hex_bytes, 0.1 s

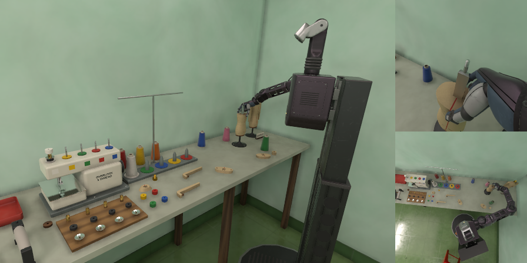R 334 396 1694, -33 88 -35, -75 -2 67, 39, tips 13 2 104, 13 71 105, 5 38 53, -8 36 47, -18 35 43. Base. Camera 625, 1 30 95, 100 -5 0

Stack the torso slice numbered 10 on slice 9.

7F07F77EB8008008007418007DD7FF7FF820801800800800800800800800800800800800800
